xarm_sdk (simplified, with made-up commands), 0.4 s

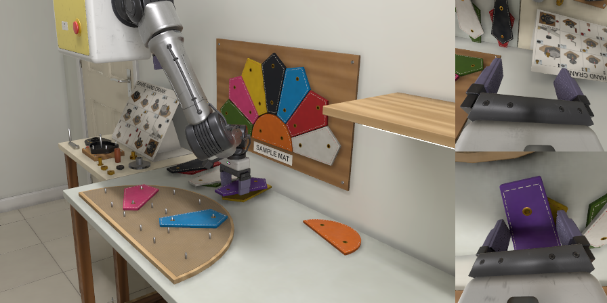R 336 -210 42, 0 0 -100, -2 100 0, 84. L 346 255 378, 0 0 -100, 0 100 0, 94. Base. Camera -551 -1387 639, 56 77 -31, 81 -59 0
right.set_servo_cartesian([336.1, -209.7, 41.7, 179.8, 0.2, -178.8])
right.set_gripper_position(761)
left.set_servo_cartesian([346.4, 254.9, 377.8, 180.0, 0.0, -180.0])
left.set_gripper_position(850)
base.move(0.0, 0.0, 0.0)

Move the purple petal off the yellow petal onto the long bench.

right.set_servo_cartesian([334.7, -296.5, 51.7, 179.8, 0.2, -181.2])
right.set_gripper_position(651)
left.set_servo_cartesian([346.4, 254.5, 377.7, 180.0, 0.0, -180.0])
